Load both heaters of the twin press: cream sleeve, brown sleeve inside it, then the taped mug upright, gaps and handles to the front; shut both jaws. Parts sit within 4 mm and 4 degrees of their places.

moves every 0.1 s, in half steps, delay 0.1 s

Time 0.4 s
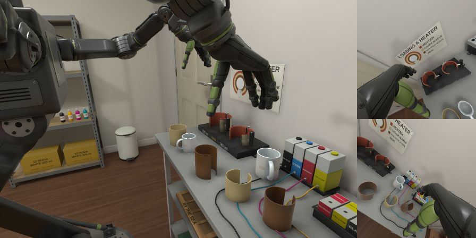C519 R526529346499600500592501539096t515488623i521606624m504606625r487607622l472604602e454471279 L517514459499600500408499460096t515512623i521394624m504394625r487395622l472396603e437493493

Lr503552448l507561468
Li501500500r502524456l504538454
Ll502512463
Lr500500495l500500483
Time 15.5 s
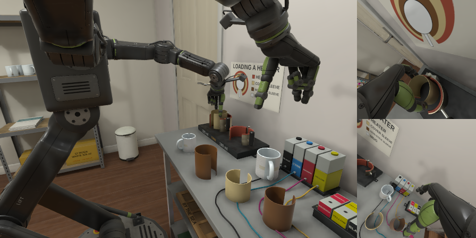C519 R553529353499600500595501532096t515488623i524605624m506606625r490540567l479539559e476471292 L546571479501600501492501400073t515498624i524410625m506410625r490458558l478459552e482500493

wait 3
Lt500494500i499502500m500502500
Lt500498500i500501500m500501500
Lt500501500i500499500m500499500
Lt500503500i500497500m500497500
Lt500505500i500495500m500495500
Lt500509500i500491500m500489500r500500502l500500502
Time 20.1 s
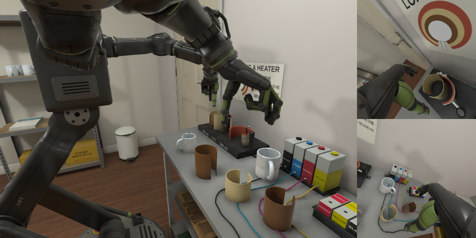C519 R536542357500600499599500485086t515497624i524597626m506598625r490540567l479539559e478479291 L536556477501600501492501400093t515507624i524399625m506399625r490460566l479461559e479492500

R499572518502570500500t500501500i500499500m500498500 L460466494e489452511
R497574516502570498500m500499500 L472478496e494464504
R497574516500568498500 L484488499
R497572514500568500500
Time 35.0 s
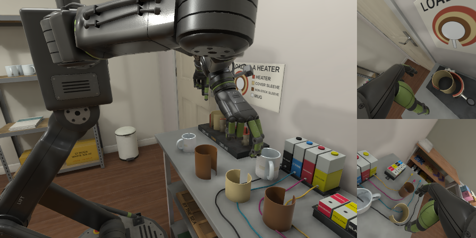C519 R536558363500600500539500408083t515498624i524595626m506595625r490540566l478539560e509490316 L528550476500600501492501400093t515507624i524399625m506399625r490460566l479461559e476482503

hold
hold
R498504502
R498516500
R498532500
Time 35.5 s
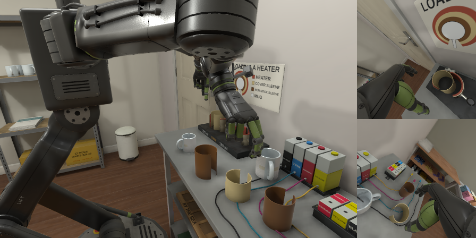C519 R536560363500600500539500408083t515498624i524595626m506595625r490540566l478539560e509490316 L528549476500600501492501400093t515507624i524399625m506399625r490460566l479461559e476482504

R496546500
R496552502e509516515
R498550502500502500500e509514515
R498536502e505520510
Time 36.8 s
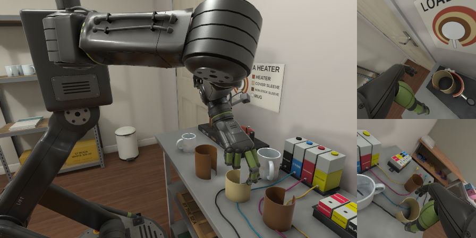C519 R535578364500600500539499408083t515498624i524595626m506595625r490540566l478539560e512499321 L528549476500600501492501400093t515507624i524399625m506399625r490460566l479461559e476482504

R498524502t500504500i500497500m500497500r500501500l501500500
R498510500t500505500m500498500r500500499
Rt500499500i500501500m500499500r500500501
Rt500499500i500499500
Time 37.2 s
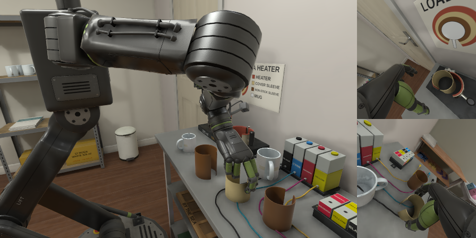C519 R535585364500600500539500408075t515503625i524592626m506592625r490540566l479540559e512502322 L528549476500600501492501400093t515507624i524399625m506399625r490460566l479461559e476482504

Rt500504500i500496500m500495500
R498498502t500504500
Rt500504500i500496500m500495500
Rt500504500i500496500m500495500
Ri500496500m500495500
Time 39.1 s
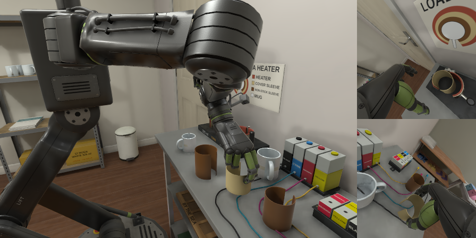C519 R535579364500600500540500408063t515508624i524586625m506585625r491540558l478541553e512499321 L528549476500600501492501400093t515507624i524399625m506399625r490460566l479461559e476482504

R508406533500468500500
R513420549500448500500
R518438563500432500500e503462510
R522460571500426498500
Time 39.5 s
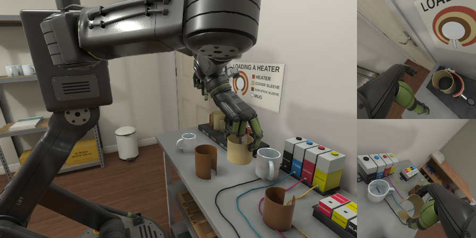C519 R538559373500600500567500426063t515508624i524586625m506585625r490541558l478541553e511490319 L528549476500600501492501400093t515507624i524399625m506399625r490460566l479461559e476482504

R522480573500424498500
R520494573498424500500
R522496573500424498500e502492504
R522498573502422498500e500492502
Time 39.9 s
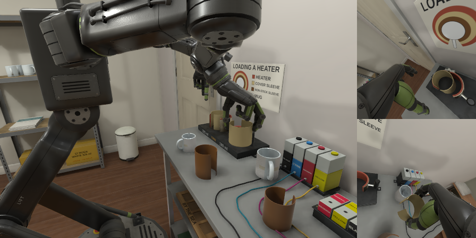C519 R543555389500600499596499474063t515508624i524586625m506585625r490541558l478541553e512486322 L528549476500600501492501400093t515507624i524399625m506399625r490460566l479461559e476482503

R520498573500422498500e502498504
R522498573500424498500e505498510
R522500573502424500500e507496514
R522498573502424500500e511494523
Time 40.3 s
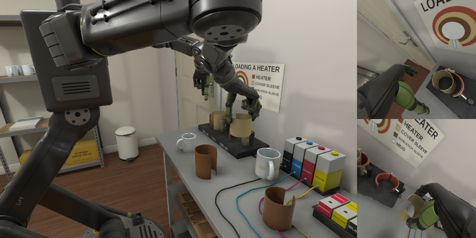C519 R548555405501600499595499532063t515508624i524586625m506585625r490541558l478541553e513485323 L528549476500600501492501400093t515507624i524399625m506399625r490460566l479461559e476482504

R522498571502424500500e514494531
R520498565502430500500e516492537
R519498559502438498500e517490545
R517500557502442498500t499507500r500501499l500500499e517496547
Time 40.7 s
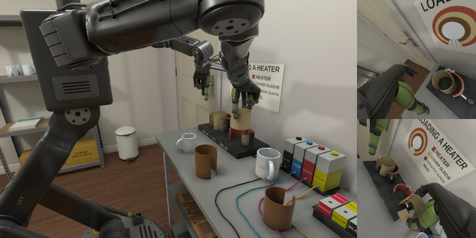C519 R553555419501600500564500576063t515508624i524586625m506585625r490541558l478541553e516483330 L528549476500600501492501400093t515507624i524399625m506399625r490460566l479461559e476482504

R517502555502444498500e519524547
R517506553500446498500e519556545
R517516551500446498500e519576549
R515530549502446500500
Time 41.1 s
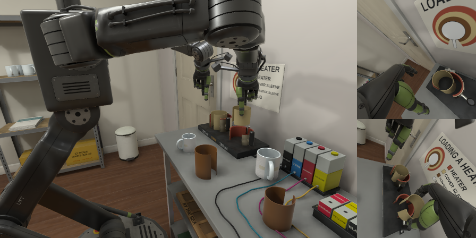C519 R557557432501600501528499596063t514508624i524586625m506585625r490542557l478541552e520487340 L528550476500600501492501400093t515507624i524399625m506399625r490460566l479461559e476482504

R508534537502458500500
R501528520502478498500
R500516506500492498500
R498504500500498498500
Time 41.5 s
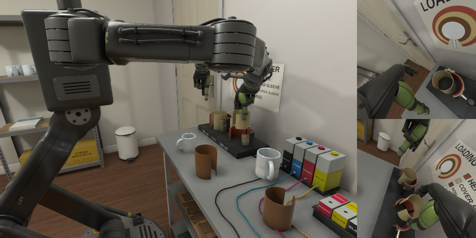C519 R559563438500600502504498600063t514508624i524586625m506585625r490542557l478541552e522500350 L529550476500600501492501400093t515507624i524399625m506399625r490460566l479461559e476482504

hold
R498498500
hold
R496502502498500498500
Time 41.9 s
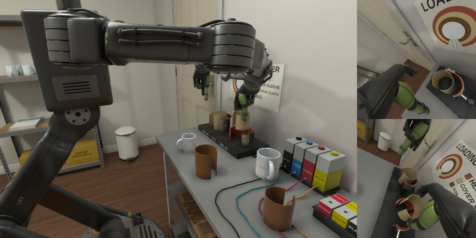C519 R559564438500600502503498600063t514508624i524586625m506585625r490542557l478541552e522501351 L528549476500600501492501400093t515507624i524399625m506399625r490460566l479461559e476482504

R494504504
R494508504498500498500
R496512502498500498500
R498518500
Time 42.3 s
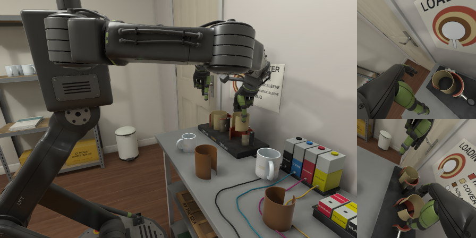C519 R559566439501600501503499600063t514508624i524586625m506585625r490542557l478541552e522501351 L528549476500600501492501400093t515507624i524399625m506399625r490460566l479461559e476482504

R500526500
R498534502
R496540502t501507500
R498534502
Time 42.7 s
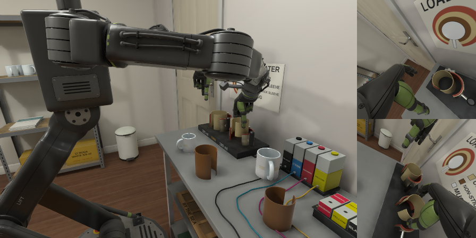C519 R559572439502600501502499600063t514508624i524586625m506585625r490542557l478541552e521504352 L528549476500600501492501400093t515507624i524399625m506399625r490460566l479461559e476482504

R498524502
R498510500
hold
hold
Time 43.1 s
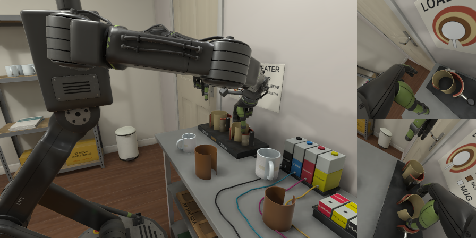C519 R559577439502600501503499600063t515508624i524586625m506585625r490542557l478541552e521508354 L528549476500600501492501400093t515507624i524399625m506399625r490460566l479461559e476482504

hold
Rt500503500i500499500m500498500
R496502500t500499500i500501500m500501500
Rt500498500i500503500m500503500
Rt500496500i500505500m500505500
Rt500491500i500509500m500512500r500500502l500500502
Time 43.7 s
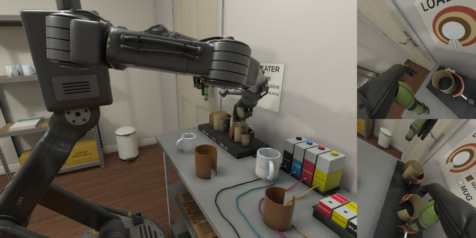C519 R559578439502600501503499600066t515505624i524588625m506585625r490542557l478541552e521508354 L528549476500600501492501400093t515507624i524399625m506399625r490460566l479461559e476482504

Ri500507500m500513501r500497503l501499504
Rt500494500r500498506l500499503
R498500496t501494499m500501500r500500504l501498503 L498498500
Rt501494499m500498500r500500503l501498503
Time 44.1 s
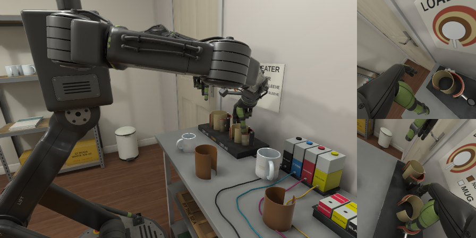C519 R559578440502600501502499600080t514502625i524595626m506598626r490540560l478540555e521508354 L528550476500600500492500400093t515507624i524399625m506399625r490460566l479461559e476482504

Rt501493499r500500502l501499503
Rt501492499r500500502
Rt501491499r500500502
Rt501489498i500501500m500501500r500500502l500500501
R496492496t501487498i500503500m500502500 L496498506
R496482494t501486498e504482500 L493498516
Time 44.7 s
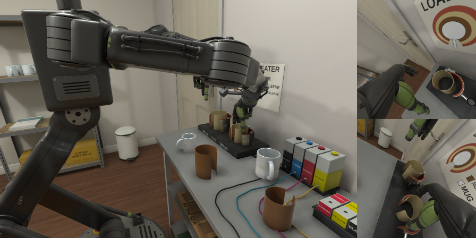C519 R559578440502600501502499600079t515501625i524596626m506596625r490540565l479539559e521508354 L528550476500600500492500400093t515507624i524399625m506399625r490460566l479461559e476482504

R493462490498494500500t501486497i500501500l500501501e502476492 L486496533
R485442485500486500500t500501500e503476484 L479496555
R468446468500466500500t499507501e500484472 L471498578
R449464447498444500500 L466500594
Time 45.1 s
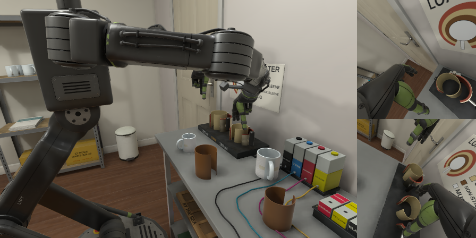C519 R558572438502600501499499600096t516487623i524598626m506598625r490540566l478539559e521503351 L527549481500600501492501400093t515507624i524399625m506399625r490460566l479461559e472482509

R440484434498430502500t501504501 L464496600
R436496430498424502500t500501500 L464496602e436494560
R434498430498424502500 L466498594e439492550
R434498428498424502500 L471498580
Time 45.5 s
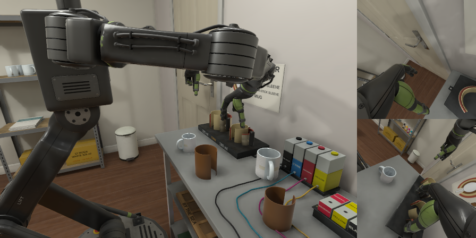C519 R546566425502600501451500587087t516495625i524598626m506598625r490540566l478539560e520504343 L519549505500600500492500400093t515507624i524399625m506399625r490460566l479461559e459481524

R434500428498424502500e495498482 L478498559502500502500
R434500428498424502500e495492482 L486498537
R436500428498424500500e495494482 L493498518
R436500428498424500500e495494482 L496498506
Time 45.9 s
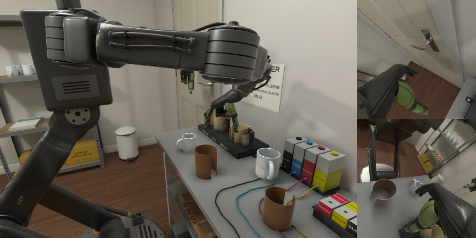C519 R532566409501600501412501547087t515496624i524598626m506598625r490540566l478539560e518503337 L514550518499600500492500400093t515507624i524399625m506399625r490460566l479461559e450480531

R440502434496430500500
R447504443496440500500
R460506458498456502500
R475508475498474502500
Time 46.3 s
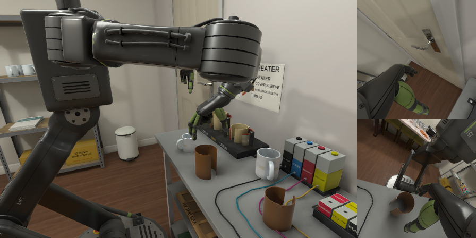C519 R521566397502600500400502502087t515496624i524598626m506598625r490540566l478539560e517502333 L513550519499600500492500400093t515507624i524399625m506399625r490460566l479461559e449480531

R489508487498488500500
hold
hold
R498498500500500500500
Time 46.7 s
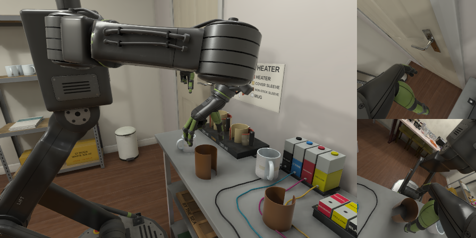C519 R516568392501600500401501485087t515496624i524598626m506598625r490540566l478539560e516503332 L514550519499600500492500400093t515507624i524399625m506399625r490460566l479461559e449480531

hold
hold
R498500498 L500498498
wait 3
R500508500
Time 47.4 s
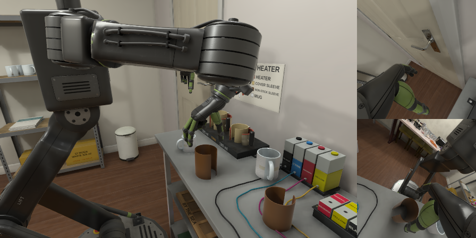C519 R516568392501600500401501485087t515496624i524598626m506598625r490540566l478539560e516503331 L514550519499600500492500400093t515507624i524399625m506399625r490460566l479461559e449480531

R502518500500500502500
R502528500
R500534500t500504500i500496500m500496500
R500532500t500505501i500498500m500498500r500500499l501500499
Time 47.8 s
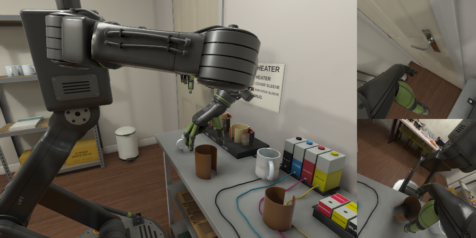C519 R517572392500600499401500485087t515496624i524598626m506598625r490540566l478539560e517505333 L514550519499600500492500400093t515507624i524399625m506399625r490460566l479461559e449480531

R500522500502500500500t500503500i500497500m500497500r500500501l501500500e502504506
R498510500t500503500r500500499l500500499
R498502500t500500499r500500501l500499500
Rt500503500i500498500m500498500r500500499l500500499
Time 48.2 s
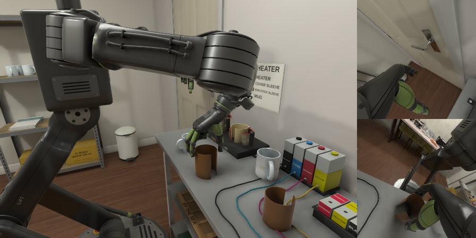C519 R517578392500600500401500485078t515501625i524594626m506594625r490540566l479539559e517507334 L514550519499600500492500400093t515507624i524399625m506399625r490460566l479461559e449480531

Rt500503500i500496500m500496500r500500501l500500501
Rt500505500i500496500m500495500
Rt500504500i500496500m500495500
Rt500504500i500496500m500495500
Rt500499500i500496500m500500499
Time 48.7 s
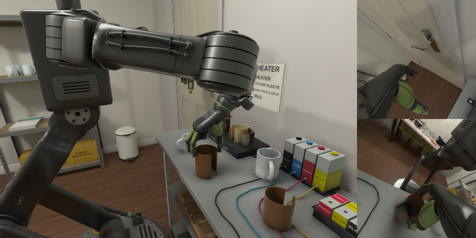C519 R517578392500600500401500485070t515505624i524589626m506590626r490540567l478539560e517507334 L514550519499600500492500400093t515507624i524399625m506399625r490460566l479461559e449480531

Rt500502500i499500500m500499500r500500499l501500499
Rt500507500i500499500m500498500r500500498l501500498
Rt500509500m500497500r500500497l501500497
Ri500497500m500496500r500500497
Ri500496500m500495499r500500497l500500497
Rt500507500r500500497
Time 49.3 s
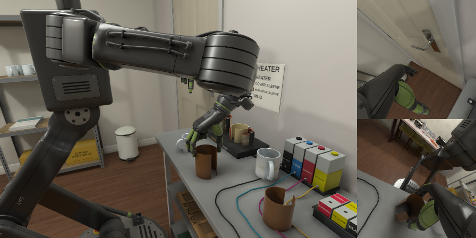C519 R517578392500600500401500485068t515506624i524589625m506589625r490540563l479539557e517507334 L514550519499600500492500400093t515507624i524399625m506399625r490460566l479461559e449480531

Rr500500497l500500498
Rm500496500r500500497l501501498
R498492500
R498480500
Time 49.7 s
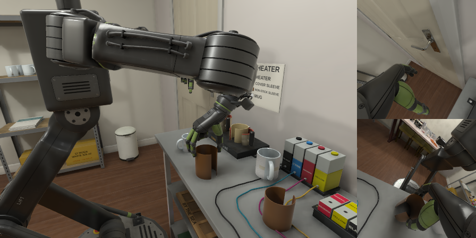C519 R517578392500600500401500485068t515506624i524588625m506589625r490540560l479540554e517507334 L514550519499600500492500400093t515507624i524399625m506399625r490460566l479461559e449480531

R498460500t500508500r500501499l500501498
R498436500
R502418506500504500500
R505408516500510500500r499501499
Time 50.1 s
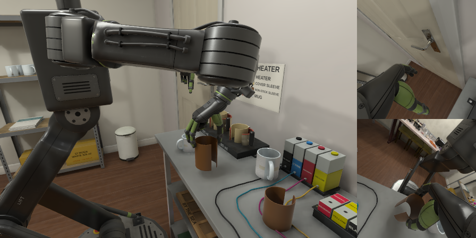C519 R517567392500600500401500485068t515506624i524588625m506589625r490541559l479541552e517504332 L514550519499600500492500400093t515507624i524399625m506399625r490460566l479461559e449480531

R508410533500522500500e509460515
R513418551500534500500
R520434571500544500500
R527456588500554500500
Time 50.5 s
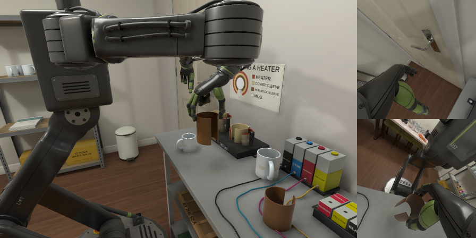C519 R520549401500600500400500505068t515506624i524588625m506589625r490541558l479541552e518496334 L514550519499600500492500400093t515507624i524399625m506399625r490460566l479461559e449480531

R530476598500562500500e513492547
R532488602500566500500e511492547
R532496602502568500500e511494549
R534500604502570498500
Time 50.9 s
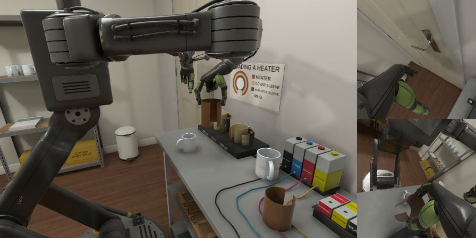C519 R527544423499600499413500550068t515506624i524588625m506589625r490541558l479541552e521493344 L514550519499600500492500400093t515507624i524399625m506399625r490460566l479461559e449480531

R534500604500570498500
R534498604500568498500
R534498604502568498500e503488556
R534500604502568498500e500482564
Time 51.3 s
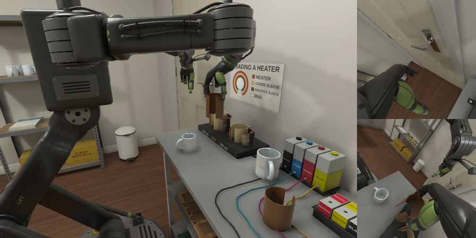C519 R535544446499600499450501586068t515506624i524588625m506589625r490541558l479541552e523492356 L514550519499600500492500400093t515507624i524399625m506399625r490460566l479461559e449480531

R532502600502566498500e496474568
R530504594500562498500e492476576
R529506586500556496500
R524512574502548496500 L498496498
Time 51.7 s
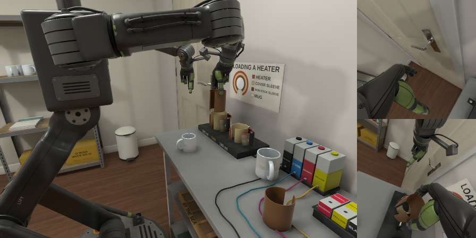C519 R542545468499600499495501600068t515506624i524588625m506589625r490541558l479541552e522487371 L514550519499600500492500400093t515507624i524399625m506399625r490460566l479461559e449480531

R517518551502536498500t501508500i499496500r500501499
R510520527500520498500
R506516508500510498500
R500506500
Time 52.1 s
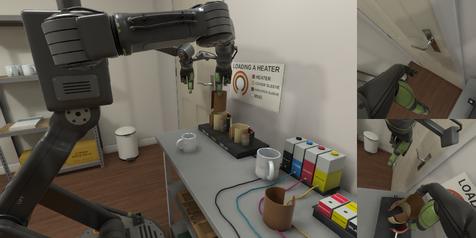C519 R545549478499600499518501598068t515506624i524588625m506589625r490542557l479541552e519486383 L514550519499600500492500400093t515507624i524399625m506399625r490460566l479461559e449480531

hold
hold
hold
hold
hold
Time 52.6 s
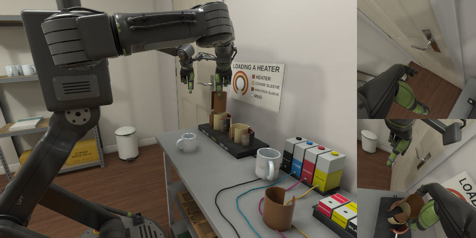C519 R545550478499600499519501598068t516506624i524588625m506589625r490542557l479541552e519486383 L514550519499600500492500400093t515507624i524399625m506399625r490460566l479461559e449480531

R500498494
hold
hold
hold
R496502496500500496500
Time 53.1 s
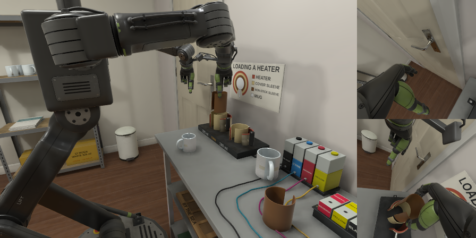C519 R545550478500600499519501598068t516506624i524588625m506589625r490542557l479541552e519486383 L514550519499600500492500400093t515507624i524399625m506399625r490460566l479461559e449480531

R494508494500500494500
R496510494
R498512496500500498500
R500514498
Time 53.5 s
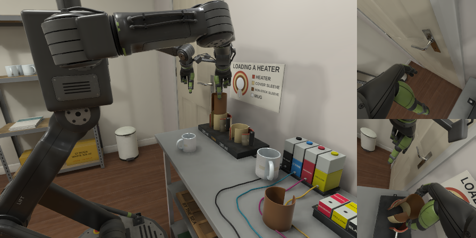C519 R545552477502600499519500598068t516506624i524588625m506589625r490542557l479541552e519486382 L514550519499600500492500400093t515507624i524399625m506399625r490460566l479461559e449480531

R498512498
R498506496
hold
hold
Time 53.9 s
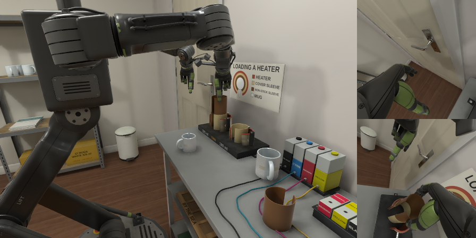C519 R545555477502600499519500598068t516506624i524588625m506589625r490542557l479541552e519488383 L514550519499600500492500400093t515507624i524399625m506399625r490460566l479461559e449480531

hold
R498508498
R500522498e498510508
R500538500500500502500
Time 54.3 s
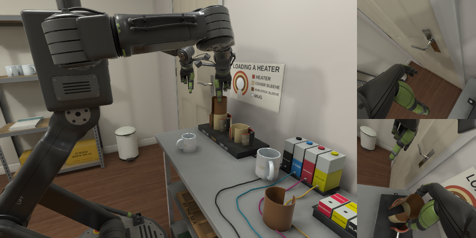C519 R545556477503600499519500598068t516506624i524588625m506589625r490542557l479541552e519488383 L514550519499600500492500400093t515507624i524399625m506399625r490460566l479461559e449480531

R500546500
R498552500
R498546500t499508500i500496500
R498534498
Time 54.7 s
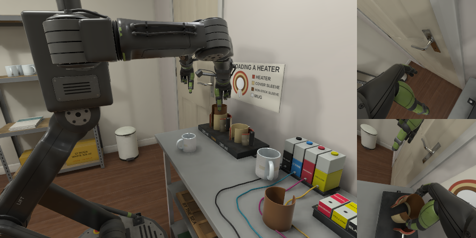C519 R545567478501600499519501598068t516506624i524588625m506589625r490542557l479541552e519495385 L514550519499600500492500400093t515507624i524399625m506399625r490460566l479461559e449481531

R498520498
R498508498
hold
hold
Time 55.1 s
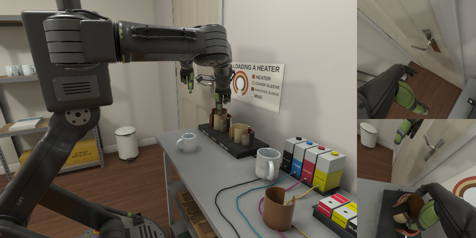C519 R545571478502600499519501598068t515506624i524588625m506589625r490542557l479541552e519498386 L514550519499600500492500400093t515507624i524399625m506399625r490460566l479461559e449481531

Rt501506500i500497500
Rt500502500i500499500m500499500
Rt500499500i500501500m500501500
Rt500497500i500503500m500504500
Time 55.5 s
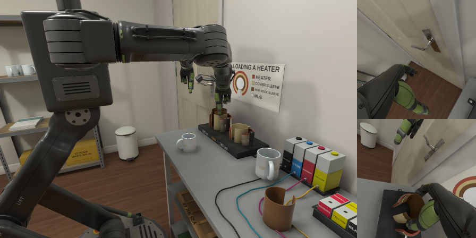C519 R545571478502600499519501598069t515505624i524589625m506589625r490542557l479541552e519498386 L514550519499600500492500400093t515507624i524399625m506399625r490460566l479461559e449481531

Rt500495500i500505500m500505500
Rt500490500i500511500m500510500r500499504l500499503
Rt500490500i500508500m500506500
R498496498500500500500t500495500i500504500
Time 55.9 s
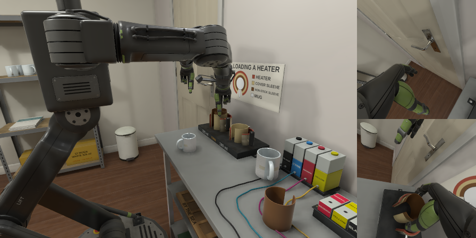C519 R545571478502600499519501598080t515499624i524595625m506595625r490542558l479541553e519498386 L514550519499600500492500400093t515507624i524399625m506399625r490460566l479461559e449481531

Rt501500500i500499500r500500502l501498503
Rr500500502l501498503
Rr500500502
Rr500500502l500500502
Rr500500502
R498496498r500500502
